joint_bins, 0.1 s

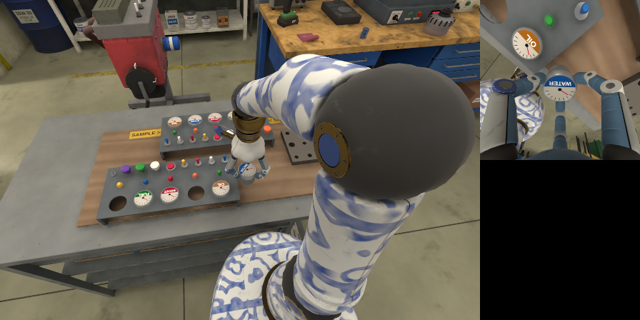R joints -34 4 -23 125 1 52 79, 384 65 996, 0 -1 -100, 35 -94 0, 51, tips 0 -33 146, 29 17 146, -29 17 146. Torso joints 527. Base. Camera 14 141 1543, 60 -9 -80, -14 -99 0

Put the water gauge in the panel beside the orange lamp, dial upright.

120 131 134 124 129 128 166 64 128 128 128 128 128 128 128 128 128 128 128 128 128
